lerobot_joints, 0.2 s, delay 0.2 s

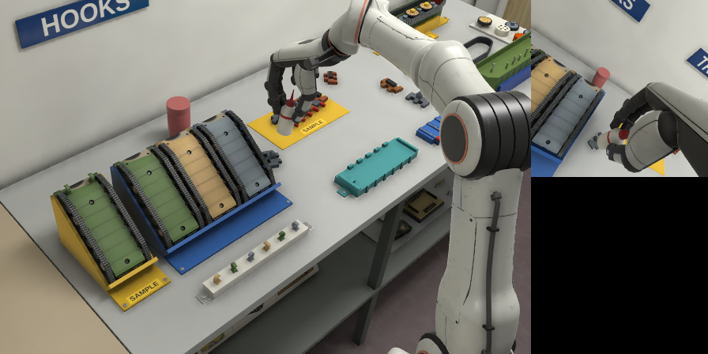R joints 44 15 89 12 53 -55, 587 -376 996, 1 4 -100, 96 -26 0, 25, tips 21 42 177, 34 89 178, 9 90 178, -14 61 80, -31 60 72. Torso joints 395. Camera 83 585 1773, 37 -65 -67, -84 -54 6
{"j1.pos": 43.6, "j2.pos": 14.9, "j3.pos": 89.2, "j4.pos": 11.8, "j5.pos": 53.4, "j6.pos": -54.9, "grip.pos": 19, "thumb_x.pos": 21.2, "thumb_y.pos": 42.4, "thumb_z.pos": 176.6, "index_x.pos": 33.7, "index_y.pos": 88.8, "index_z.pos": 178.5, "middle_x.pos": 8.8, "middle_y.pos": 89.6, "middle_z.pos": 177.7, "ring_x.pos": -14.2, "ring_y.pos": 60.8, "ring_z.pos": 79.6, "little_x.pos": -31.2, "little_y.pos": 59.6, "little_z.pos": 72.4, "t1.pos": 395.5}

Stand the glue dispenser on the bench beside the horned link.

{"j1.pos": 44.1, "j2.pos": 14.3, "j3.pos": 102.2, "j4.pos": 17.1, "j5.pos": 36.0, "j6.pos": -62.1, "grip.pos": 8, "thumb_x.pos": 22.2, "thumb_y.pos": 55.4, "thumb_z.pos": 173.6, "index_x.pos": 32.7, "index_y.pos": 80.8, "index_z.pos": 176.5, "middle_x.pos": 8.6, "middle_y.pos": 84.8, "middle_z.pos": 176.0, "ring_x.pos": -14.8, "ring_y.pos": 60.5, "ring_z.pos": 79.5, "little_x.pos": -30.4, "little_y.pos": 58.8, "little_z.pos": 72.5, "t1.pos": 395.5}
